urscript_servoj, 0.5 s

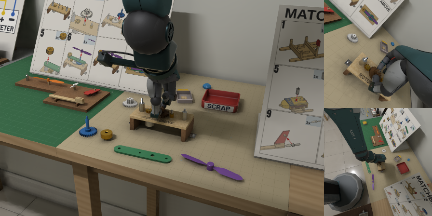R joints 2 87 92 -36 1, 558 2 40, 0 1 -100, 100 -4 0, 8, tips 17 31 107, 18 63 108, 6 44 74. Torso joints 936. Base. Camera -12 -189 364, 84 28 -46, 33 -94 2
servoj([0.0273, 1.5128, 1.6120, -0.6291, 0.0130])
rq_move(235)
set_thumb([0.017, 0.031, 0.107])
set_index([0.018, 0.063, 0.108])
set_middle([0.006, 0.044, 0.074])
set_torso([0.936])
set_base([0.000, 0.000, 0.0000])

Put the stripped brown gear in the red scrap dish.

rq_move(243)
set_thumb([0.017, 0.032, 0.105])
set_index([0.018, 0.058, 0.106])
set_middle([0.006, 0.044, 0.073])
